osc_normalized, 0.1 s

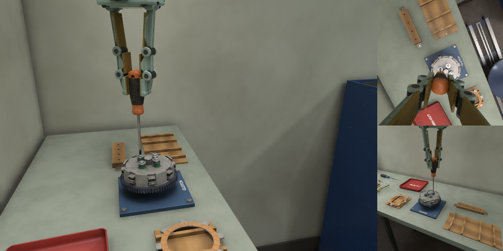R 824 -21 269, 0 0 -100, -99 -13 0, 31. Base. Camera 429 524 395, 42 -85 -32, -90 -44 0

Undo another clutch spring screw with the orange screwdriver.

[0.002, 0.003, 0.000, -0.002, -0.003, 0.241, 0.76, 0.000, 0.000, 0.000]
